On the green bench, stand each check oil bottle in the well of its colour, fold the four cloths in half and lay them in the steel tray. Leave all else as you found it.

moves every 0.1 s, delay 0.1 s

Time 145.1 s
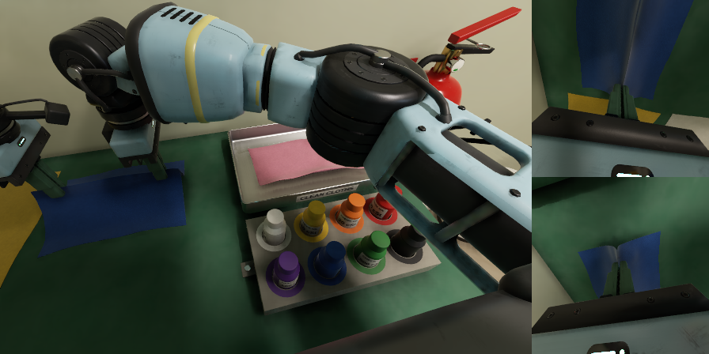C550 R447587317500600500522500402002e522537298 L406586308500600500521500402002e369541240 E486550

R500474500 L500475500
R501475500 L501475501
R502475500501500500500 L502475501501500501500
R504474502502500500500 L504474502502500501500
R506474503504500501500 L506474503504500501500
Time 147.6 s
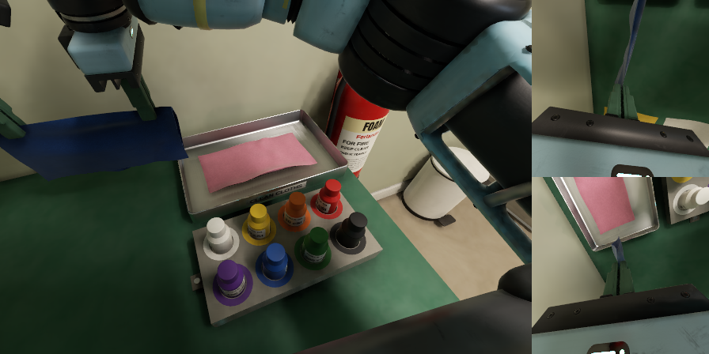C550 R453557320497599513522514403002e528521297 L411557311497599513521514403002e373529243 E486550

hold
hold
hold
hold
hold
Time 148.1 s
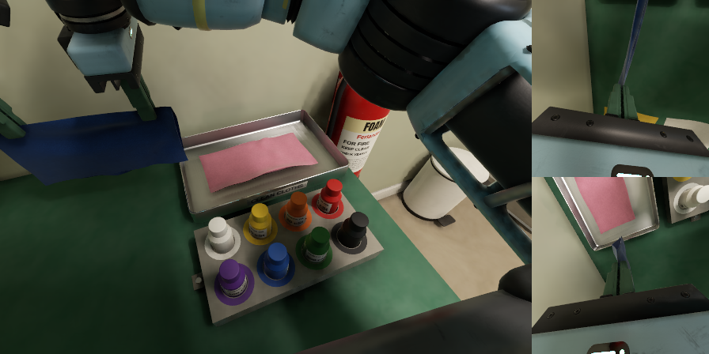C550 R453557320497599514521514403002e529521297 L411557311497599513521514403002e373529243 E486550

hold
R505500504 L505500503
R510500508501499500500 L510500507501499500500
R515500512 L516500511502498501500
R519500515502498501500 L520500513502498501500
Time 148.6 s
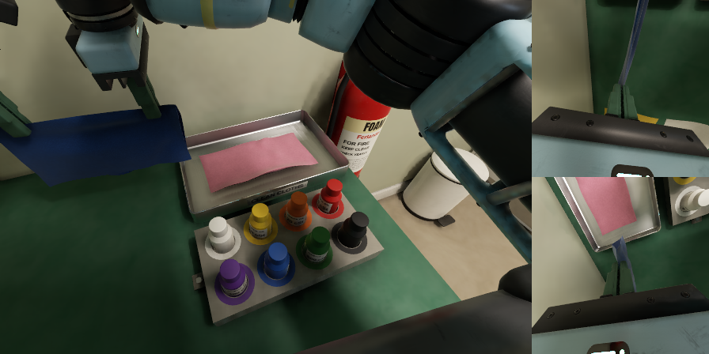C550 R456557322497599514522515404002e532521299 L414557313497599514522515404002e375529246 E486550

R523500519502498501500 L523500515502498500500
R525500521502498501500 L525500517502498500500
R526500521502498500500 L527499519502497501500
R527500521502497500500 L527500519502497501500e521493519
R526500522502497500500 L527500518503498501500
